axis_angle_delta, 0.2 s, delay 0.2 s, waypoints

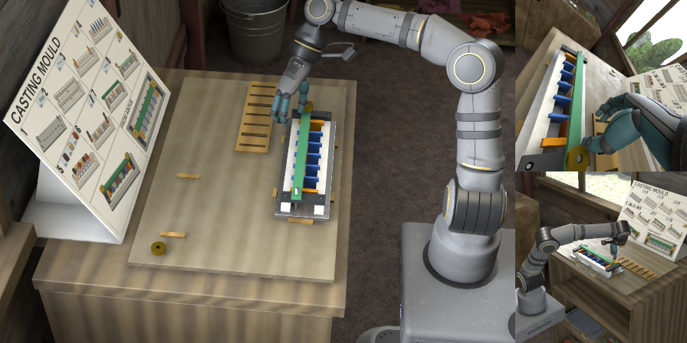R 418 -173 83, 0 0 -100, 60 80 0, 39, tips 16 14 105, 20 66 105, 6 66 105. Base. Camera 348 1082 1112, 8 -72 -69, -99 -10 -1

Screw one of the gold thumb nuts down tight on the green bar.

position: -2.1 -3.6 -0.4; rotation: 0.01 0.01 1.00 12.5; gripper: 4.0; thumb: -0.3 0.0 0.0; index: 0.0 0.0 0.0; middle: 0.0 0.1 0.0
base: 0.0 0.0 0.0
